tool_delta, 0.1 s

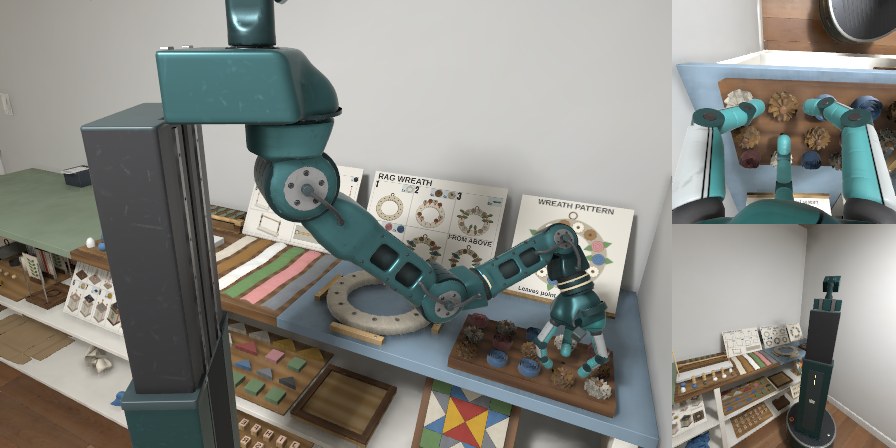R 459 596 743, -1 100 0, -56 0 83, 53, tips 0 -35 153, 30 17 153, -30 17 153. Base. Camera 1535, 0 38 93, 100 0 0

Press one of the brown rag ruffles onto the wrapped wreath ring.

R499500518500500500501t500500500i500500500m500500500
